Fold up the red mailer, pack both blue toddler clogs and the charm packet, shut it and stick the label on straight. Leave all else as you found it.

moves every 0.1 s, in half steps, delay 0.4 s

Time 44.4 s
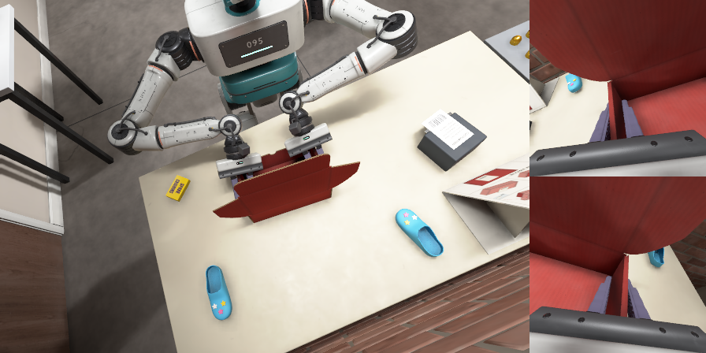C565 R451711309508561421407476472031e372664355 L512709326533558426406523476027e557641395

R489536489
R489540489 L523548496
R487544489
R487546489
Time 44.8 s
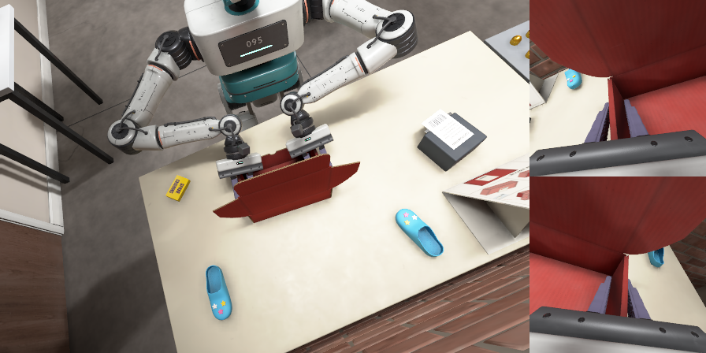C565 R451711309508560421407476472031e372664355 L513711327534561428406522475032e557642395

R492534488 L520534492
R497520490 L514520492
R502506490 L511506489
R505494491e505498498 L507496488
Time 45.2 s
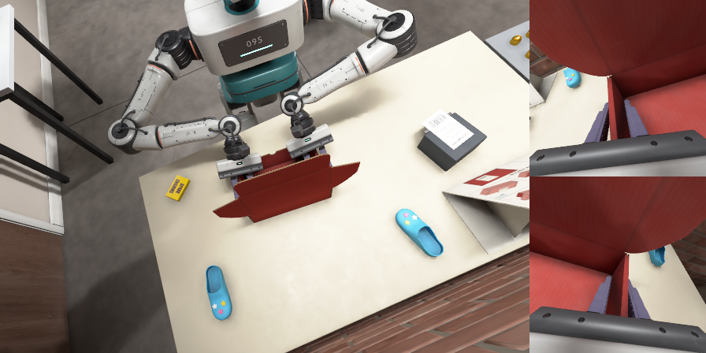C565 R451712309508562422407476472031e372664355 L513712327534562429406522475032e557642395

R505494491 L506494489
R500500494
hold
L503504499
